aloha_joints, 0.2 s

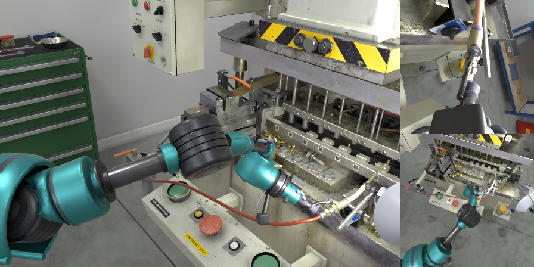R joints -23 117 1 66 -117 60 -137, 352 -707 72, -6 -85 -52, -47 -43 77, 40. Torso joints 443. Camera -397 -544 653, 87 14 -47, 15 -99 0
[-0.406, 2.043, 0.011, 1.155, -2.046, 1.045, -2.389, 1.00, 0.443]

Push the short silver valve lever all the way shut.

[-0.502, 2.069, 0.075, 1.104, -2.013, 1.032, -2.392, 1.00, 0.443]
